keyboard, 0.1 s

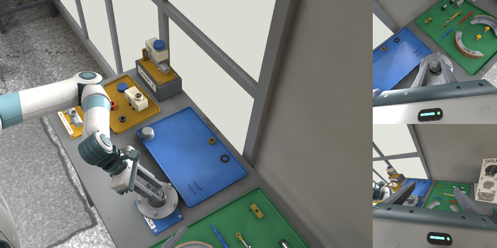R 46 778 289, 47 43 77, 71 35 -62, 128. L -78 1007 573, 59 81 -4, -7 0 -100, 38. Camera 1130, 1 77 64, 100 -1 0

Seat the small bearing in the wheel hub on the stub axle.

L> f1 z11
